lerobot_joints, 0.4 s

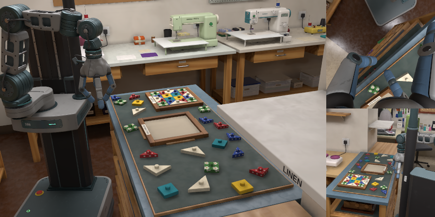R joints 3 -84 7 98 -1 75 -26, 279 340 97, 0 0 -100, -30 95 0, 31, tips 0 -25 157, 124 0 138, 0 25 157, -124 0 138. Torso joints 499. Base. Camera 1464 663 547, -92 -6 -39, -5 100 -4
{"j1.pos": 3.2, "j2.pos": -84.3, "j3.pos": 7.1, "j4.pos": 97.7, "j5.pos": -0.6, "j6.pos": 75.4, "j7.pos": -25.9, "grip.pos": 19, "thumb_x.pos": 0.0, "thumb_y.pos": -24.9, "thumb_z.pos": 157.3, "index_x.pos": 123.8, "index_y.pos": 0.0, "index_z.pos": 138.4, "middle_x.pos": 0.0, "middle_y.pos": 24.6, "middle_z.pos": 157.3, "ring_x.pos": -123.8, "ring_y.pos": 0.0, "ring_z.pos": 138.4, "t1.pos": 498.9, "forward.pos": 0.0, "left.pos": 0.0, "turn_left.pos": 0.0}

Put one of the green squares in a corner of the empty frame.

{"j1.pos": 3.2, "j2.pos": -84.4, "j3.pos": 7.0, "j4.pos": 97.7, "j5.pos": -0.5, "j6.pos": 75.4, "j7.pos": -25.9, "grip.pos": 19, "thumb_x.pos": 0.0, "thumb_y.pos": -24.4, "thumb_z.pos": 157.1, "index_x.pos": 124.4, "index_y.pos": 0.0, "index_z.pos": 138.4, "middle_x.pos": 0.0, "middle_y.pos": 24.1, "middle_z.pos": 157.3, "ring_x.pos": -124.4, "ring_y.pos": 0.0, "ring_z.pos": 138.4, "t1.pos": 498.8, "forward.pos": 58.6, "left.pos": 5.4, "turn_left.pos": 10.8}
